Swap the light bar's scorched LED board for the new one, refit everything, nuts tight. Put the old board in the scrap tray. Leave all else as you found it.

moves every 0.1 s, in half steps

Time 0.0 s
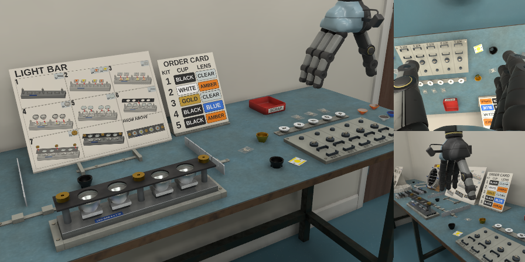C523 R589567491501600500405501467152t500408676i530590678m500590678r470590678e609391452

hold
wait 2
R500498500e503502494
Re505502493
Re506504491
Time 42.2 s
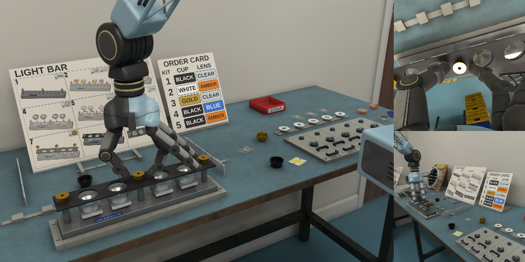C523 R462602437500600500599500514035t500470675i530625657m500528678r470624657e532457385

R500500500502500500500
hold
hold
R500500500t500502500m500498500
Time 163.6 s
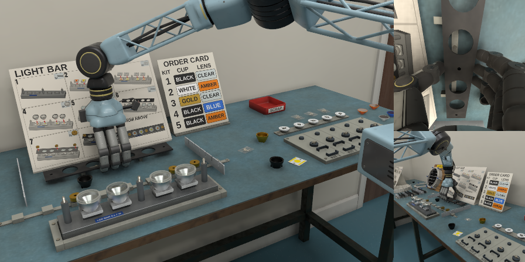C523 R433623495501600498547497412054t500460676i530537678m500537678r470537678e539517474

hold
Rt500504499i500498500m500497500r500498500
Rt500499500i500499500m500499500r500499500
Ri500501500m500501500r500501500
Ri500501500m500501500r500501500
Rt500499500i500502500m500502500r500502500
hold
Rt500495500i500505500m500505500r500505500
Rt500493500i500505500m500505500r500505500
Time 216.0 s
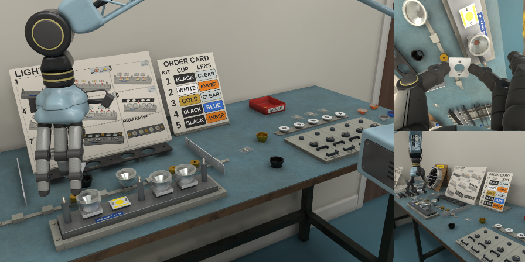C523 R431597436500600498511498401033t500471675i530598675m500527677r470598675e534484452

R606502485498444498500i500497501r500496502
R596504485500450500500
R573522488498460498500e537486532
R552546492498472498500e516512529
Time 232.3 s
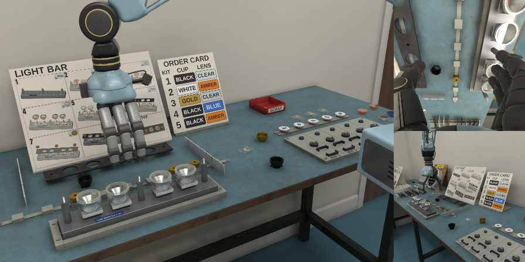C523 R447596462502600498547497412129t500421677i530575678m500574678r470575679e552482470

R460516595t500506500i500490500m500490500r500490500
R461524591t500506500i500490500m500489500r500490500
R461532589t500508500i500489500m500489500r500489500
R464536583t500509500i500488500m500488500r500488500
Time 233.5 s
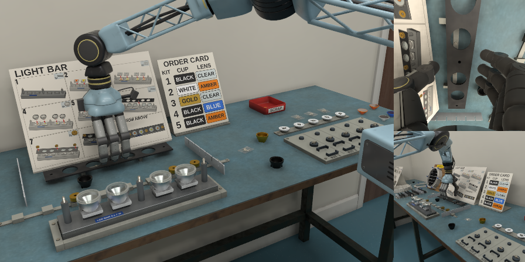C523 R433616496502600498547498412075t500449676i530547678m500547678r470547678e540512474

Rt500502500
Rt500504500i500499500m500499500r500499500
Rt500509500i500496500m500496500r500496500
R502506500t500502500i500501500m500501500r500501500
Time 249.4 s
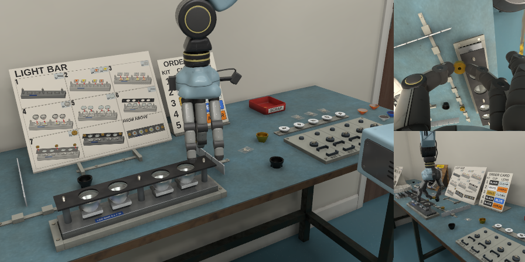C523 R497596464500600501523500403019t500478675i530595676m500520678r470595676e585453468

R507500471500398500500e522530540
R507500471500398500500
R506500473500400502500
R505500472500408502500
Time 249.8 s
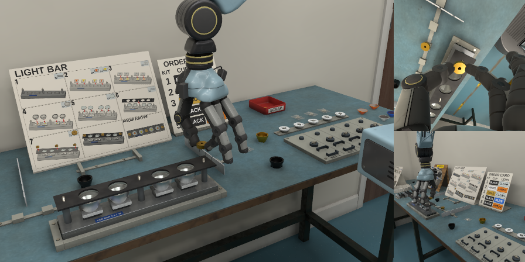C523 R498596458500600500584501445019t500478675i530595676m500520678r470595676e590459476

R506500477500416500500
R505500481500428500500
R505502483500440500500
R502506486500452500500
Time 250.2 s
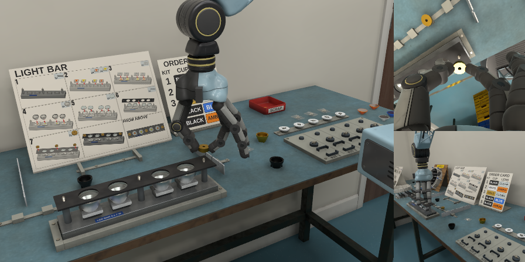C523 R499597454500600500600500494019t500478675i530595676m500520678r470595676e592464481

R502510488500464500500e501524518
R501516494500478500500e497522516
R503520496498490500500
R500516498
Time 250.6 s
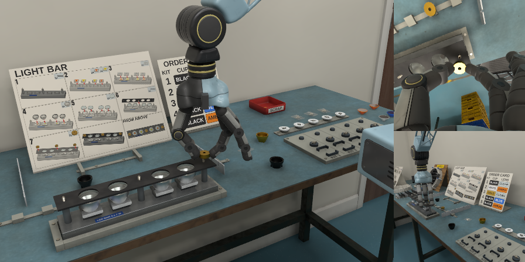C523 R499600452500600500600500508019t500478675i530595676m500520678r470595676e591468484

R500506500500500500500
hold
hold
R499500508
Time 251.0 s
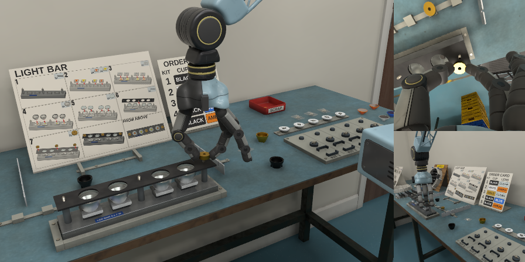C523 R499601453500600500600500508019t500478675i530595676m500520678r470595676e591469485

R499502518
R499508520
R500512514
R499512508
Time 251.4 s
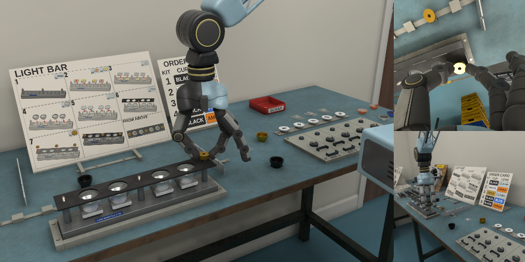C523 R499603456500600500600500508019t500478675i530595676m500520678r470595676e591470486

R500510502
hold
hold
R500502502500504500500
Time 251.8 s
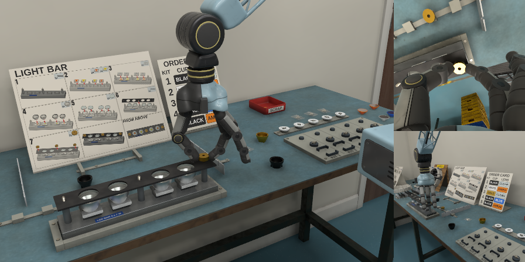C523 R499603456500600500600500508019t500478675i530595676m500520677r470595676e591471486

R502502502500512500500
R502500502500534500500i500499501m500476490
R500500500500560500500
R500502500500578500500t500514495m500477491
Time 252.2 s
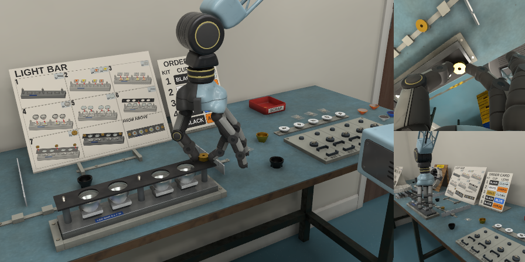C523 R499603456500600500597500476019t500478675i530595676m500520677r470595676e589468483

R502502500500586500500e486470471
R500500502500588500500
R500502502500590500500m500478491
R500502500500592500500
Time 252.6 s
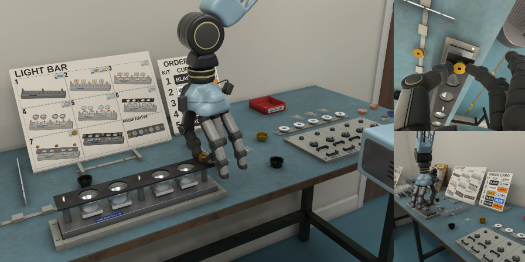C523 R499603456500600500562500421019t500478675i530594676m500520677r470595676e586461476

R502502500500594500500
R502502500500596500500
R500502500498596498500
R500502500498596498500e478478462
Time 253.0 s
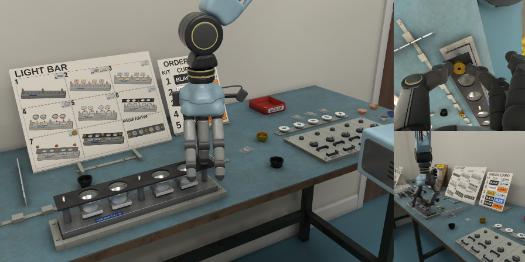C523 R499603456500600500495500400019t500478675i530594676m500520677r470595676e581453467

R500502500500598500500
R502502500500598500500
R500502500500600500500
R500502500498600498500
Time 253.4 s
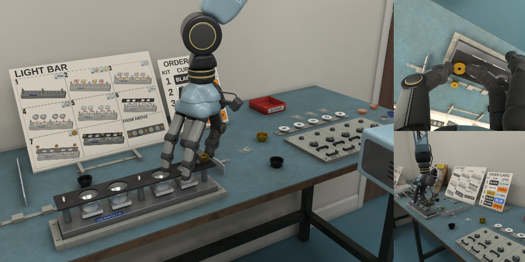C523 R499603456500600500428500430019t500478675i530594676m500520677r470595676e576448457

R500502498498600498500
R500502500500602500500
R500502498500604500500
R500502498500606498500
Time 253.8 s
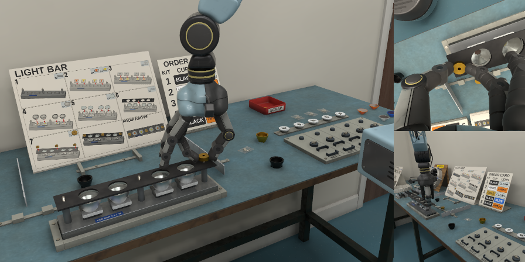C523 R499603456500600500400500500019t500478675i530594676m500520677r470595676e571444447

R500502500500606498500e477490458
R500502500500604500500
R500502500500604500500
R500502500500606500500
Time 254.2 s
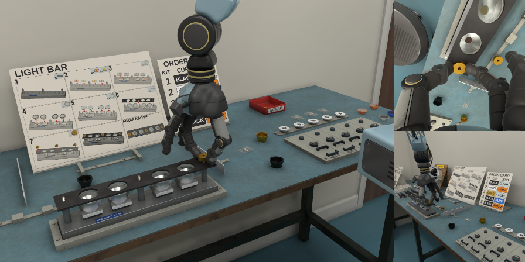C523 R499603456500600500430500571019t500478675i530594676m500520677r470595676e566442438

R500502498500606500500
R500502500500604500500
R500502500500604498500
R500502500500604498500
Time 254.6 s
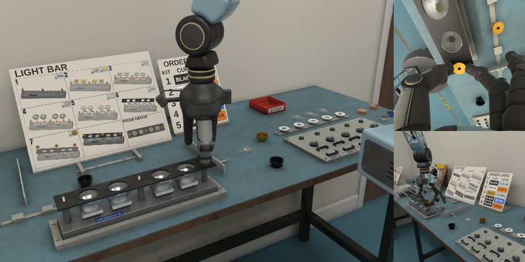C523 R499603456500600500501500600019t500478675i530594676m500520677r470595676e561441428

R500502500500606500500
R500502500500606500500
R500502500500604500500
R500502500500604500500
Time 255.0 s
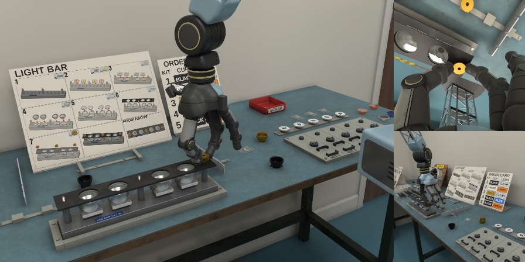C523 R499603456500600500572500570019t500478675i530594676m500520677r470595676e556441418

R500502500500606500500
R500502500500606498500
R500502502500604498500e474508461
R502502502500604500500
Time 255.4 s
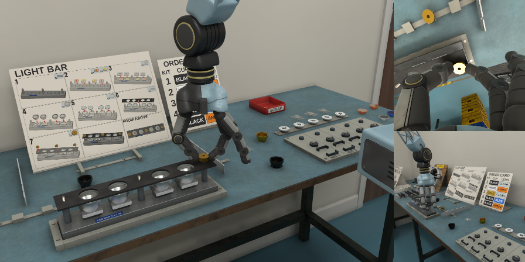C523 R499603456500600500600500498019t500478675i530594676m500520677r470595676e550442409

R502502500500604500500
R502502500500594500500
R502502502500558500500
R502502502
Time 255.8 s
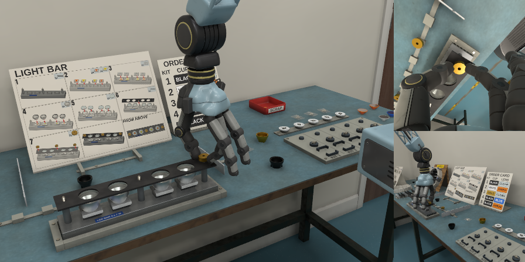C523 R499603456499600500584500445019t500478675i530594676m500520677r470595676e546444401

hold
hold
R502496500t500510497m500485495
R500492500t500503499m500495499e498502486
Rt500499500m500501500e493504481
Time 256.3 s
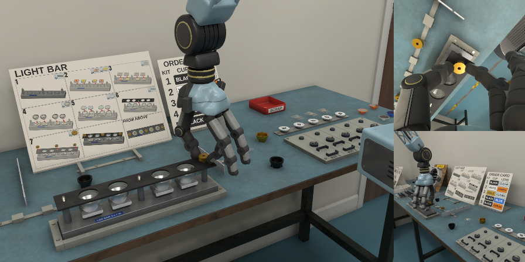C523 R499602456500600500584500445020t500477676i530594676m500521678r470595676e546444400

hold
R502496502500496500500m500500499
R502498500500486498500t500499499m500500499
R500500500500452500500t500496500m500502500
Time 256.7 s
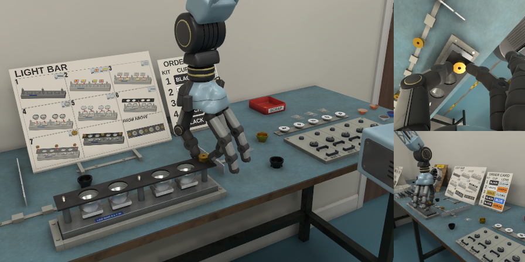C523 R499602456500600500586500449023t500476675i530594676m500522678r470595676e545444399

R500500500500416500500t500493500i500511494m500506500r500511494
R502500500500400500500i500519489m500506500r500517491
R500500498500396500500i500523486r500517491
R500500498500396500500i500519488r500516490
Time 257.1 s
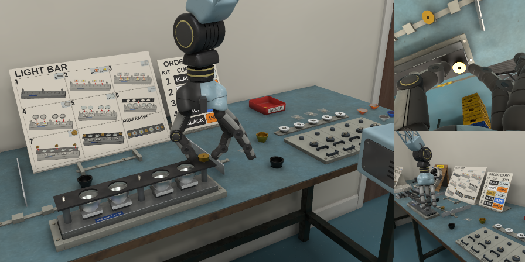C523 R499602456500600500599500516035t500470676i530611667m500528678r470609669e550442407

R500500500500398502500i500512491r500514490
R502498500500396502500i500507494r500511491
R502498500500394500500
R500500500500394500500
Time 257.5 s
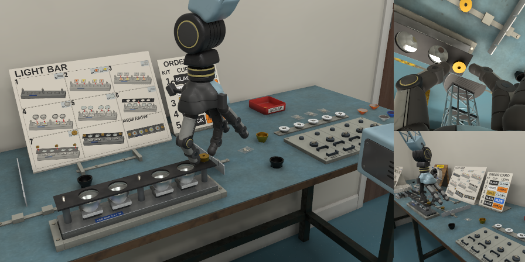C523 R499602456500600501558499581036t500469676i530623658m500529678r470623658e555440416

R500500500498394500500i500501499
R500500500498392500500i500501499
R500500500500392502500
R500500500500392502500
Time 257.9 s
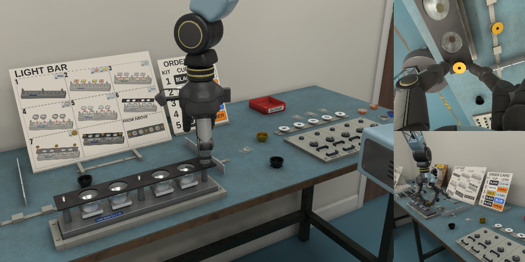C523 R499602456500600500481500598036t500469676i530624657m500529678r470624657e560440426

R502500500500392500500
R502500500500394500500
R500500500500394500500
R500500502500394500500
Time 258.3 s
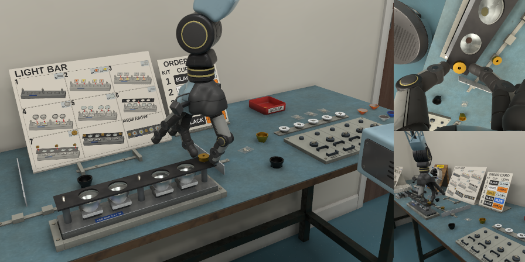C523 R499602456500600501416500554036t500469676i530625657m500529678r470624657e565441435

R500500502498396500500
R502498500498398500500
R502498500500398502500
R500500498500398502500
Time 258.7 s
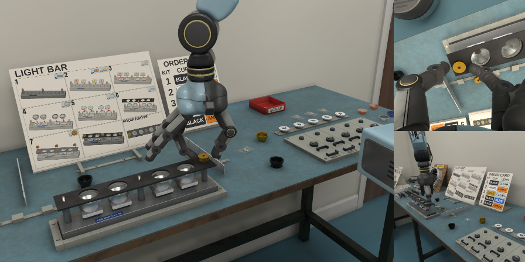C523 R499602456500600500402500479036t500469676i530625657m500529678r470624657e570443445

R500502500500398500500
R500500502500400500500
R500500500500400500500
R502500500500402500500
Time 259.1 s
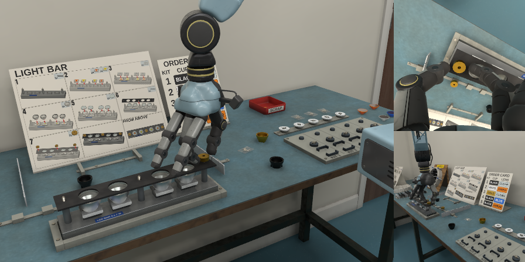C523 R499602456500600500444500417036t500469676i530625657m500529678r470624657e575447455

R502500500500402502500
R500500500500404502500
R500500500500404500500
R500500500502402500500
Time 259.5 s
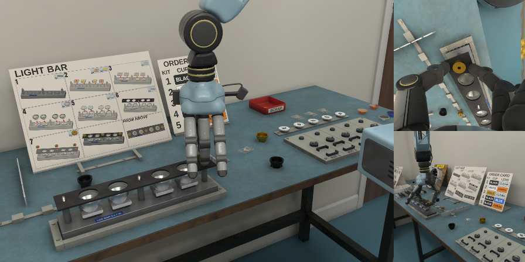C523 R499602456500600500514500401036t500469676i530625657m500529678r470624657e580452465

R500500500502406502500e526536551
R502500500500412502500e529544557
R502502502500414500500
R500500502500412500500
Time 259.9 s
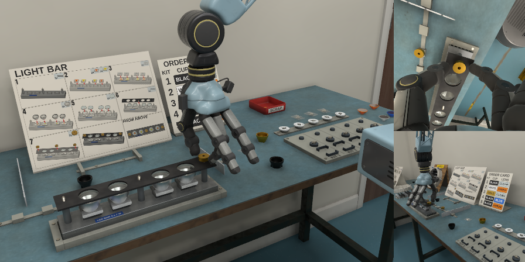C523 R499602457500600500574500433036t500469676i530625657m500529678r470624657e586460475

R498500498500410500500
R500500500500410502500
R500500500500412502500e520538538
R500500500502432500500
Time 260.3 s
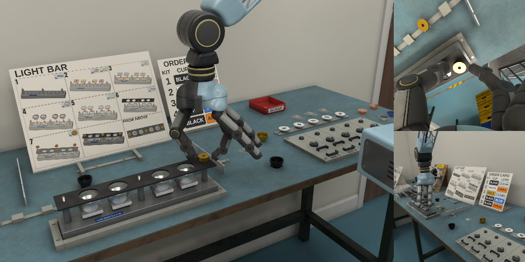C523 R499602456500600500600500494036t500469676i530625657m500529678r470624657e590467483

R500500500502468500500
R500500498500492500500
hold
hold
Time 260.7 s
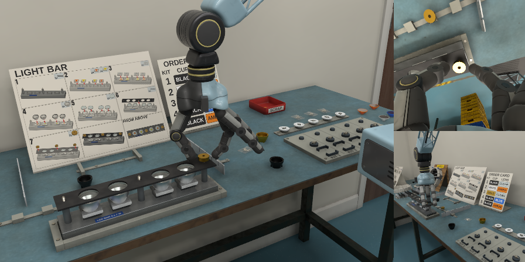C523 R499602456500600500600500509036t500469676i530625657m500529678r470624657e591469485

R500502500t500503500m500497500
R500504500t500506500m500494500
Rt500510500m500491500
Rt500502500i500499501m500498500
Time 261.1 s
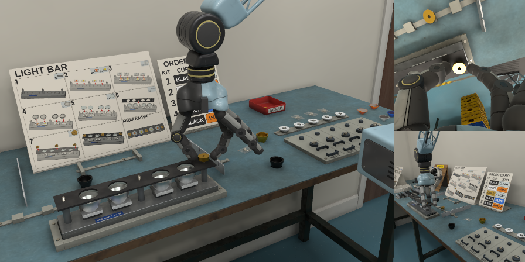C523 R499603456500600500600500508027t500474676i530625657m500524678r470624657e590469485

R500500500500502500500t500506498i500496504m500491497r500496504
Rt500510496i500493506m500484494r500493506
R500500500500504500500t500514495i500493506m500479492r500493506
R500498500500510500500i500492506m500481493r500492506
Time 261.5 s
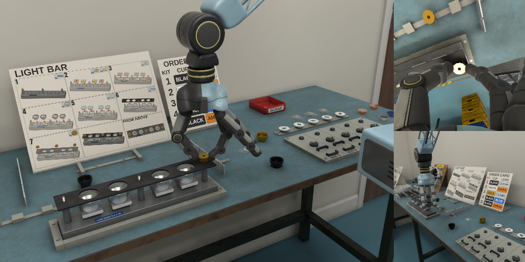C523 R499603456500600500600500507020t500477675i530619662m500520677r470619662e590469485

R500498500500540500500i500492506m500481493r500492506
R500498500500572500500i500492506r500492506e490472476
R500498498500588500500i500492505r500492505
R500498500498592500500i500492505r500492505
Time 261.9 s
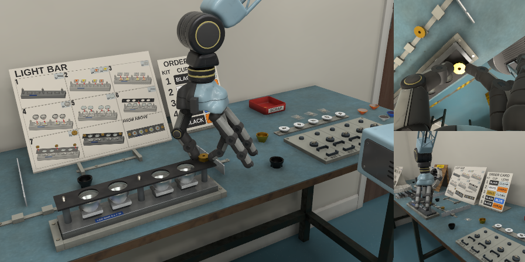C523 R499603456500600500593500463020t500477675i530610668m500520677r470610669e588464480

R500498498498592500500i500492505r500494504
R500498500500592498500i500492505r500493504
R500498500500592498500
R498498498500594500500i500496502r500498501e482472461
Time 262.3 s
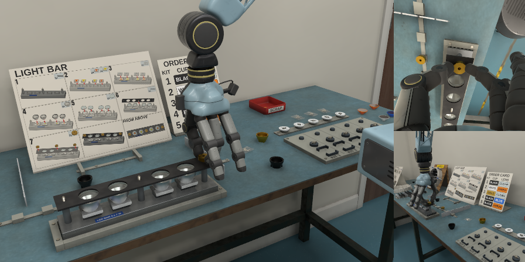C523 R499603456500600500547500412020t500477675i530601674m500521677r470601674e583456471

R500498500500594500500r500498501
R500500500498594500500
R498500500498596500500i500498501
R498498500500598498500
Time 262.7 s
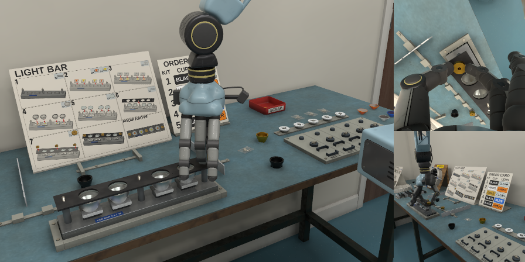C523 R499603456500600500478500402020t500477675i530599675m500520677r470600675e579451462

R498498500500598498500
R498500500500598500500
R500500500500600500500
R500500500500602500500
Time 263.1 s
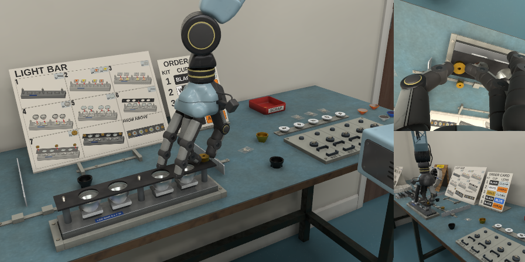C523 R499603456500600500418500443020t500477675i530597676m500520677r470600675e573446452

R500500500500604500500
R500500500498604500500
R500500502498602500500
R500500502500602498500
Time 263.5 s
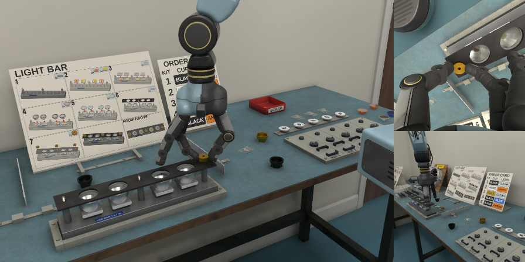C523 R499603456500600499402500517020t500477675i530597676m500520677r470600675e568443442

R500500500500604498500
R500500500500606500500e480492460
R502500500500608500500
R502500500500608500500
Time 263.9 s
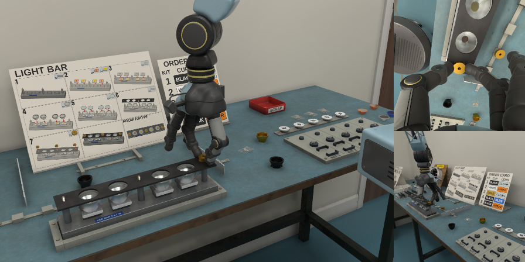C523 R499603456500600500436500576020t500477675i530597676m500520677r470599675e564441433

R500500500500608498500
R502500500500608498500
R502500500500608500500
R502500500500608500500
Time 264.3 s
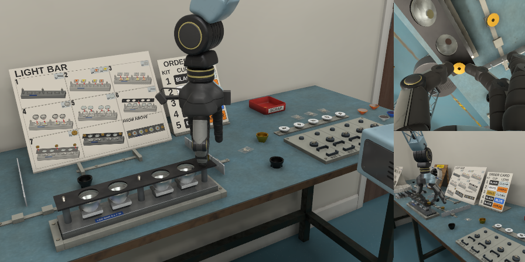C523 R499603456500600499522501598020t500477675i530597676m500520677r470599675e558440423

R502500500500608498500
R500500498500608498500
R500500498502606500500
R502500498502606500500
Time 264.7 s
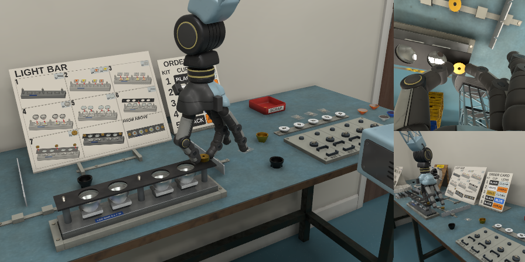C523 R499603456500600500586501551020t500477675i530597676m500520677r470599675e553441413

R500500500500606498500
R500500500500604498500e476510460
R500500500500602500500
R500500500500602500500
